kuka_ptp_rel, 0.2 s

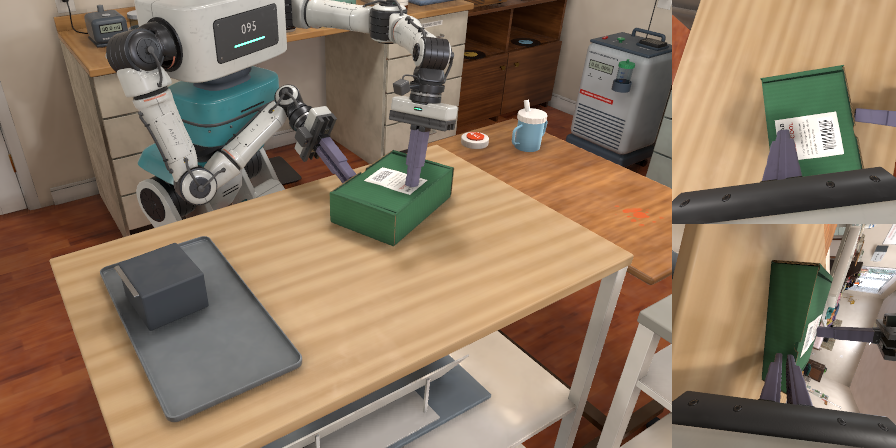R joints 16 -1 -66 114 -52 -104 -36, 446 -29 60, 87 -27 -42, 44 1 90, 8. L joints 90 7 -87 51 97 -80 -45, 597 -7 90, 4 -26 -97, -100 -1 -4, 0. Torso joints 281. Base. Camera 1142 -991 695, -51 67 -54, 80 60 -1

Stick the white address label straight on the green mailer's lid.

R: PTP_REL {A1 -0.14, A2 -0.01, A3 0.26, A4 -0.26, A5 0.00, A6 0.42, A7 0.08}
R: GRIP(9.2)
L: PTP_REL {A1 -0.19, A2 2.58, A3 -0.09, A4 6.20, A5 -0.61, A6 0.55, A7 3.63}
